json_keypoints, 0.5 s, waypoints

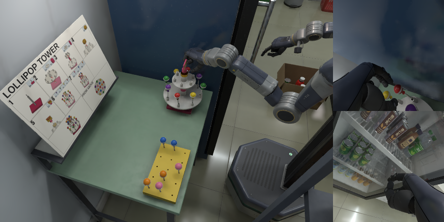R 261 -311 855, -2 -21 -98, 100 -7 0, 0, tips 33 78 95, 29 110 122, 6 40 64, -10 37 59, -22 38 55. L 594 88 959, 39 4 -92, -78 55 -31, 33, tips 15 -23 124, 24 -71 125, 6 -71 125, -10 -40 66, -21 -39 59. Base. Camera 303 864 1652, 30 -55 -78, -89 -46 -1
{"right": {"points": [263.6, -286.1, 972.7, 251.4, -310.2, 855.3, 271.3, -311.6, 855.3], "thumb": [33.2, 78.0, 95.0], "index": [29.1, 110.0, 121.5], "middle": [5.6, 40.2, 64.0], "ring": [-10.0, 37.4, 58.5], "little": [-22.3, 37.7, 54.7]}, "left": {"points": [547.9, 83.7, 1070.0, 573.8, 102.4, 951.3, 615.1, 73.4, 967.6], "thumb": [15.0, -22.8, 124.1], "index": [23.8, -70.8, 125.3], "middle": [6.3, -71.0, 125.3], "ring": [-10.2, -40.4, 66.0], "little": [-21.4, -39.0, 59.3]}, "base": [0.0, 0.0, 0.000]}

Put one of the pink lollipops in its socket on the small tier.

{"right": {"points": [263.3, -286.2, 972.7, 251.3, -310.3, 855.3, 271.2, -311.7, 855.3], "thumb": [33.2, 78.1, 94.6], "index": [28.3, 109.2, 121.9], "middle": [5.7, 40.7, 64.0], "ring": [-10.0, 37.4, 58.9], "little": [-22.1, 37.8, 54.8]}, "left": {"points": [459.6, 146.6, 1089.6, 484.6, 164.8, 970.7, 528.8, 141.4, 988.2], "thumb": [15.2, -23.1, 124.1], "ring": [-10.3, -40.4, 65.9], "little": [-20.9, -39.0, 59.0]}, "base": [-0.1, -0.2, 0.001]}
